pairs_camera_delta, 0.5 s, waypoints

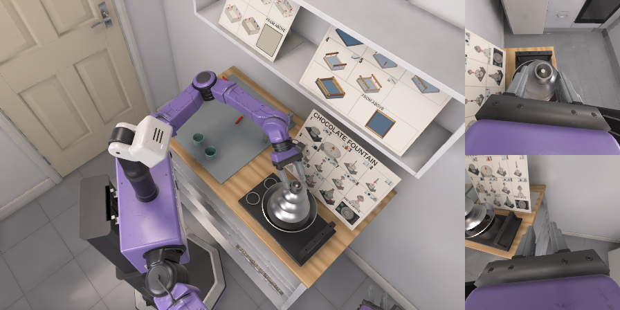R 430 412 1006, 40 -36 85, 89 39 -25, 31. L 212 89 1161, 34 91 25, -89 40 -24, 55. Base. Camera 1325, 0 -53 -85

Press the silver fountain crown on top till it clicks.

R: position x=-1 y=-1 z=+0 | L: position x=-53 y=-95 z=+72 rotation rx=+1.6 ry=-5.5 rz=-6.9 grip=+10 | base forward=+0 left=+0 turn_left=+0.0
